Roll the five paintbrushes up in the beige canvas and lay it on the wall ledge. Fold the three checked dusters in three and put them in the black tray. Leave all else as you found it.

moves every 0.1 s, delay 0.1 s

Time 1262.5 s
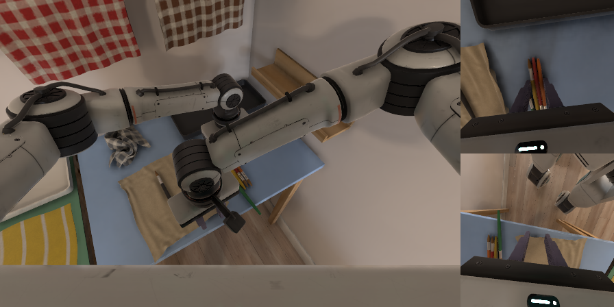C556 R488630290501600500416501446040e555536306 L497641343500600500586500552034e436555303 E500556

hold
hold
hold
hold
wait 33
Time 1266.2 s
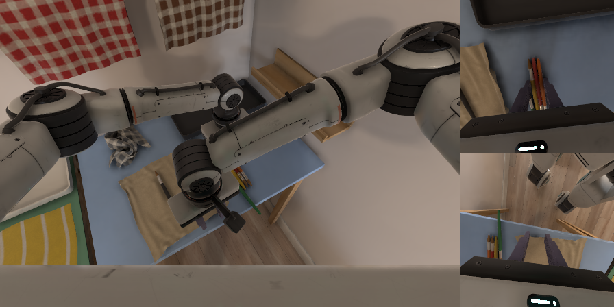C556 R488630290501600500416501446040e555536306 L497641343500600500586500552034e436555303 E500556

hold
hold
hold
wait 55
L500498500
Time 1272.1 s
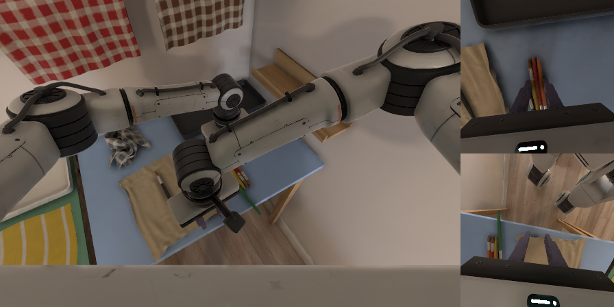C556 R488630290501600500416501446040e555536306 L497641343500600500586500552034e436555303 E500556

L500495500
L500492500
L500492500
L500492500
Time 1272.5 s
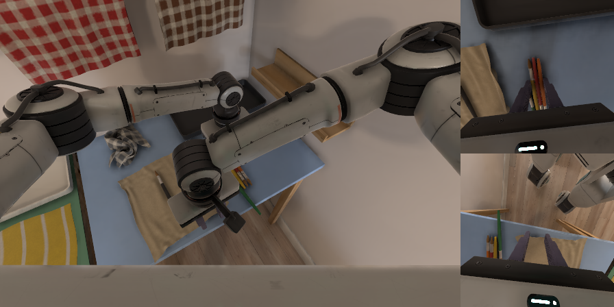C556 R488630290501600500416501446040e555536306 L497639343500600500586500552034e435554304 E500556

L500492499
hold
hold
L500500501
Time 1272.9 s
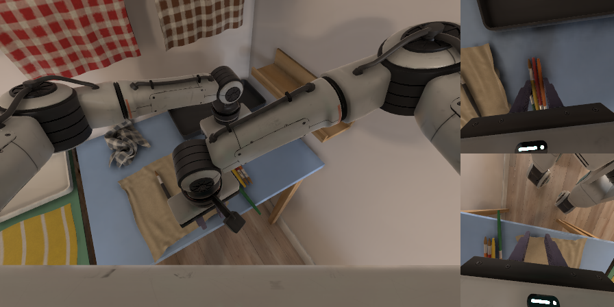C556 R488630290501600500416501446040e555536306 L497636342500600500586500552034e434553304 E500556

hold
L500500500
hold
hold
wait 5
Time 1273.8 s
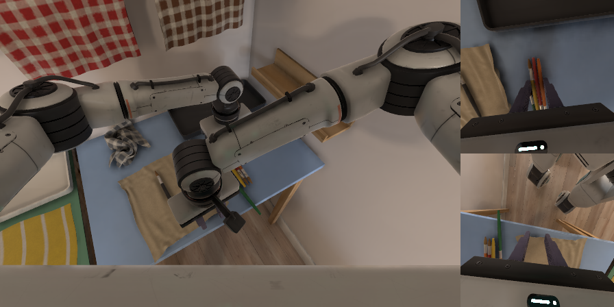C556 R488630290501600500416501446040e555536306 L497636343500600500586500552034e434553304 E500556

hold
hold
hold
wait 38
L499498500
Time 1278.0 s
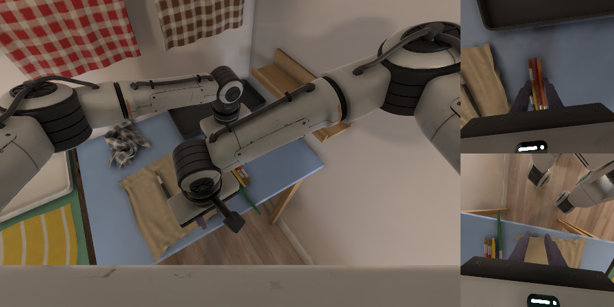C556 R488630290501600500416501446040e555536306 L497636343500600500586500552034e434553304 E500556

L498497499
L497494499
L496492498
L493491496
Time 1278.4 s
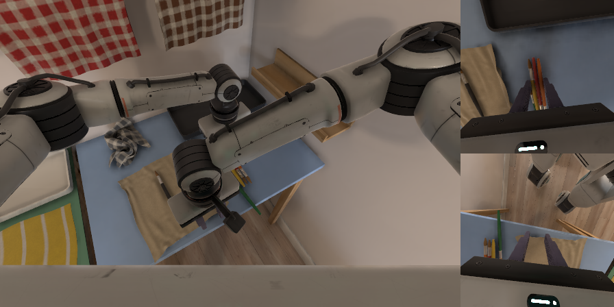C556 R488630290501600500416501446040e555536306 L496634342500600500586500552034e433552304 E500556

L490491495
L486493493499499500500
L483496492
L481498490500499500500e478495497
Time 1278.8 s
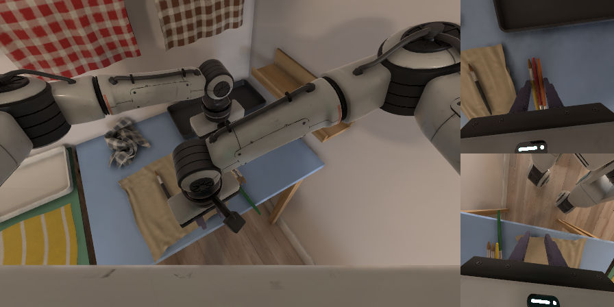C556 R488630290501600500416501446040e555536306 L491631340500600500585500552034e427551304 E500556

L480498489500499500500
L479499489499499500500
L478499489499498500500
L478500489
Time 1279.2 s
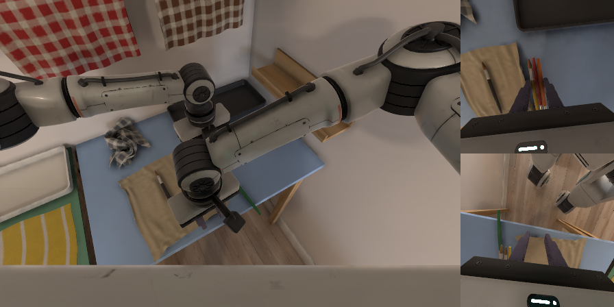C556 R488630290501600500416501446040e555536306 L482630335500600500584500554034e417549302 E500556

L478501489499499500500
L477502488499499500500
L477503488
L477504488500499500500
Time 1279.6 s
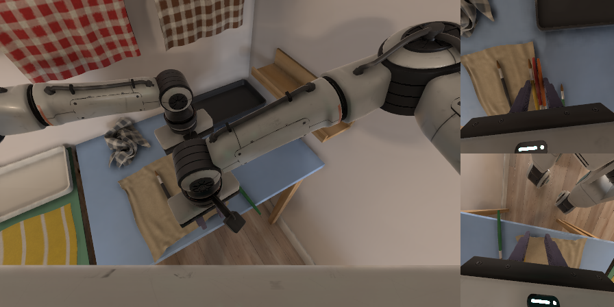C556 R488630290501600500416501446040e555536306 L472630330501600500583500555034e406549298 E500556

L477505488
L478506488
L480506489
L485507492
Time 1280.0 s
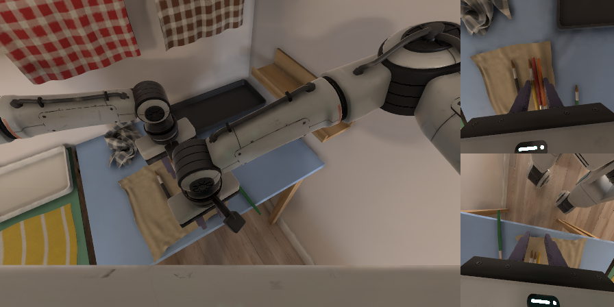C556 R488630290501600500416501446040e555536306 L462633325501600500583499556034e397549292 E500556

L490508495
L494509497
L496509498500499500500e499500499
L498508499
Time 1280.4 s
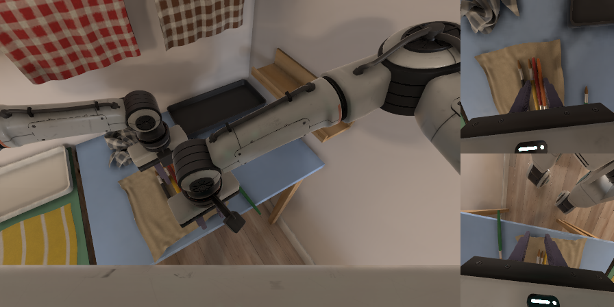C556 R488630290501600500416501446040e555536306 L458636323501600500583500556034e393550289 E500556

L499507500
L500507499
L500505500
L500503500
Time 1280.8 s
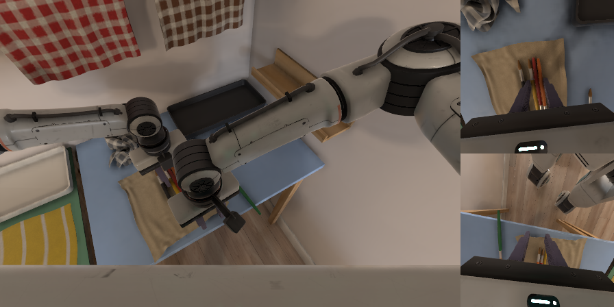C556 R488630290501600500416501446040e555536306 L457640322501600500582500557034e393551289 E500556

L500502500
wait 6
L500500500500500500490
hold
hold
hold
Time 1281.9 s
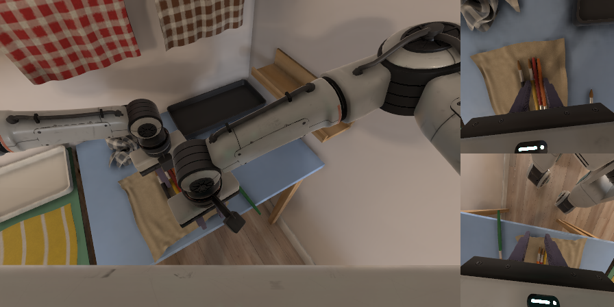C556 R488630290501600500416501446040e555536306 L457640322500600500582500557034e393552289 E500556

hold
hold
hold
hold
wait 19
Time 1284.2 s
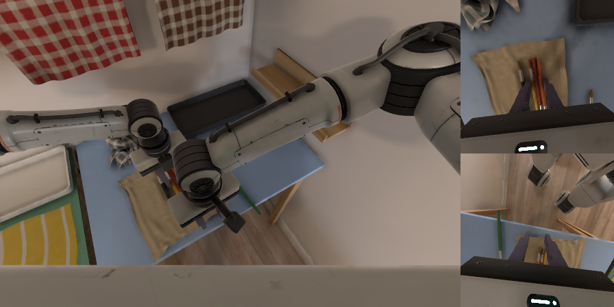C556 R488630290501600500416501446040e555536306 L457640322500600500582500557033e393552289 E500556

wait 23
L500500500499500500510
L500500500499500500507
hold
hold
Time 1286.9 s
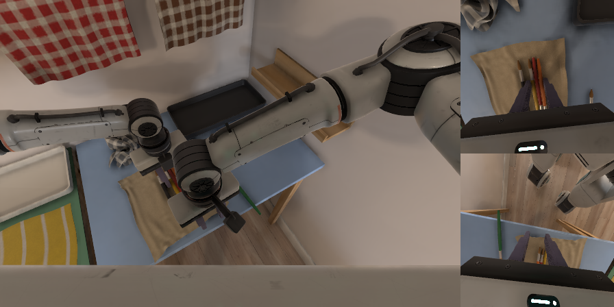C556 R488630290501600500416501446040e555536306 L457640322500600499582500557033e393552289 E500556

hold
hold
hold
hold
hold
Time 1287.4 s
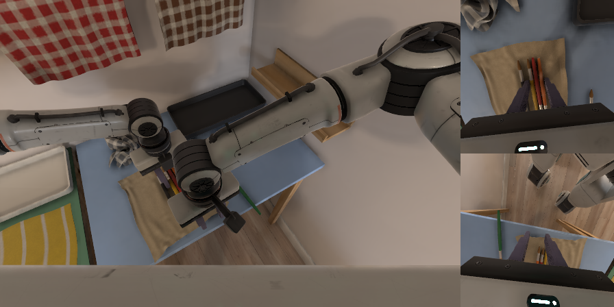C556 R488630290501600500416501446040e555536306 L457640322500600499582500557040e393552289 E500556

hold
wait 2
R501500499
R502500497 L500499500
R503500495 L500496500
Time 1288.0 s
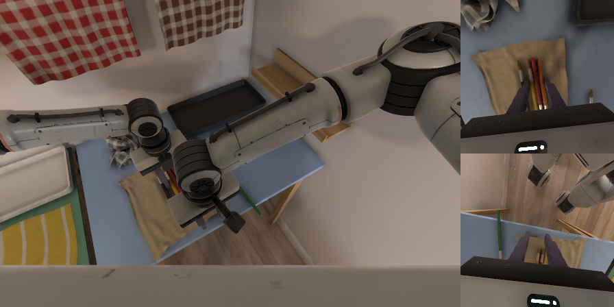C556 R488630289501600500416501446040e555536306 L457640322500600499582500557040e393552289 E500556

R504499493 L500494500
R505499491 L500494500
R506499490 L500493500
R507499490 L500493500
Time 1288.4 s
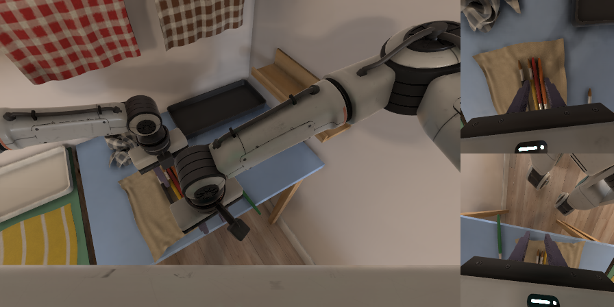C556 R489630286501600501416501446040e556536306 L457638322500600499582500557040e393551289 E500556

R506499490 L500493500
R506499489 L500493500
R506500489 L500493500
R505500490 L503493500
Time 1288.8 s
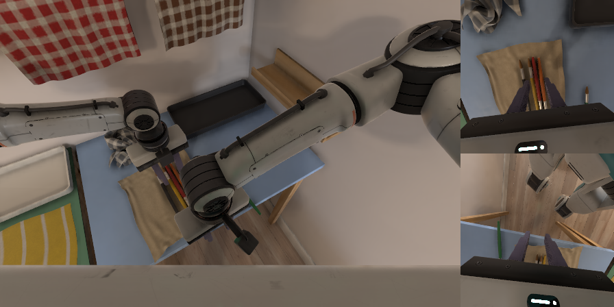C556 R492629282501600501416501446040e558536306 L457635322501600499582500557040e392549289 E500556

R505499492 L507493501501500500497
R504499495 L513495501
R502500497 L519496501
L524497502
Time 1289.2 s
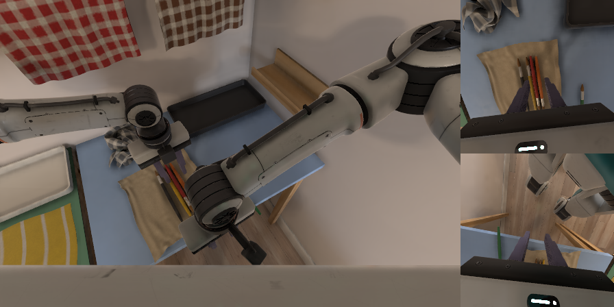C556 R494629278501600501416501446040e558536306 L460632323501600500582499557040e394549290 E500556

R500500499 L527498502500500500493
L528498501
L528498501500500500497
L528498501
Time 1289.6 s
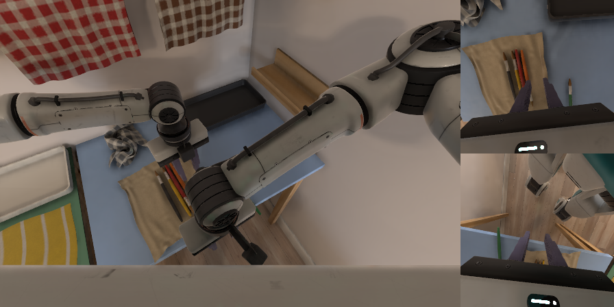C556 R494629278501600500416501446040e558536306 L472631323500600500582500557033e403550296 E500556

L527499501e524499511
L525500500
L524501499
L523502498
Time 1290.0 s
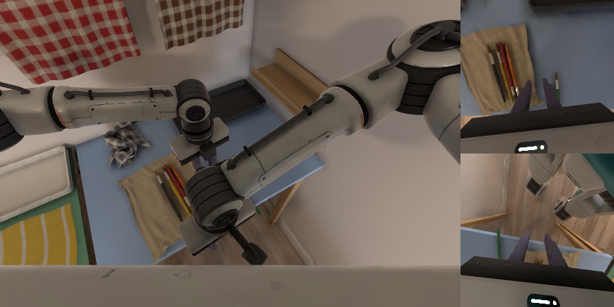C556 R494629278501600500416501446040e558536306 L484630323500600500582500557030e413550300 E500556

L522503497
L521504497
L521504496
L519504497
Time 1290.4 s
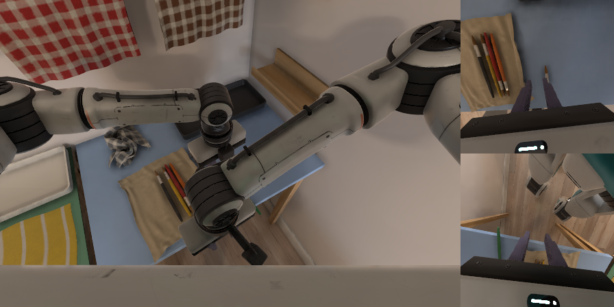C556 R494629278501600500416501446040e558536306 L494632322500600500582500557030e422552302 E500556

L517504498
L512505498
L508507498
L504507498
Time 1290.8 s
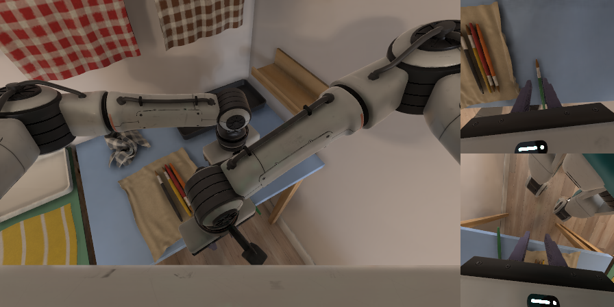C556 R494629278501600500416501446040e558536306 L501634321500600500582500557030e429554303 E500556

L503506498
L501505499
L500503500
hold
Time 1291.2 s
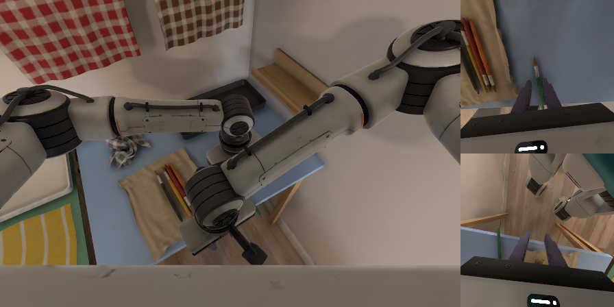C556 R494629278501600500416501446040e558536306 L502636320500600500582500557030e430555303 E500556

hold
L500504500
L501508500
L501509500500500501500
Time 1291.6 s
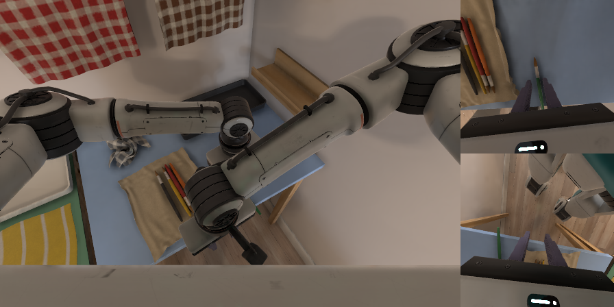C556 R494629278501600500416501446040e558536306 L502638320500600500582500557030e430556303 E500556

L500508501
L500505501
hold
hold
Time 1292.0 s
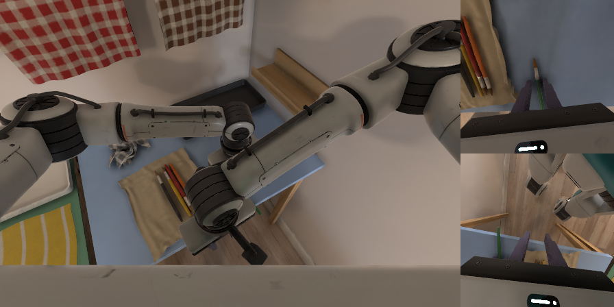C556 R494629278501600500416501446040e558536306 L502641321499600500582500557030e431557302 E500556

L500500499500500500490
hold
L500500500
hold
L500500500500500500490
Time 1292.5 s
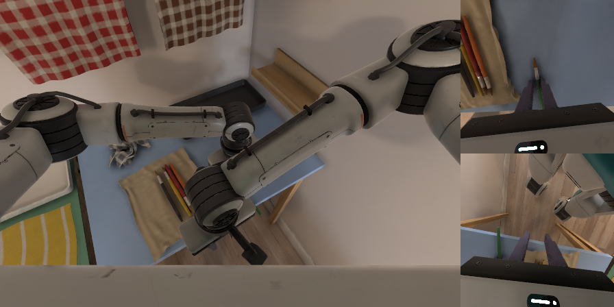C556 R494629278501600500416501446040e558536306 L502641321499600500582501557020e431557302 E500556

hold
L500500500500500500494
L500500500500500500494
L500500500500500500495
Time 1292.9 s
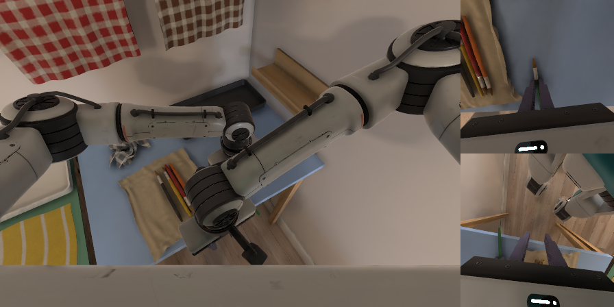C556 R494629278501600500416501446040e558536306 L502641321499600500582500557011e431557302 E500556

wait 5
L500498500
L499495501
L498490501
L497487501
L493485502
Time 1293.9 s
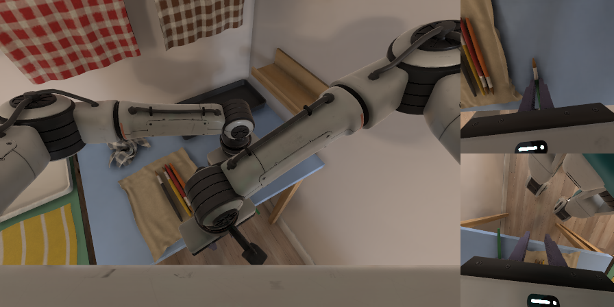C556 R494629278501600500416501446040e558536306 L502638321499600500582500557011e431556303 E500556

L489485503
L484488502e483489500
L478492501
L473494502
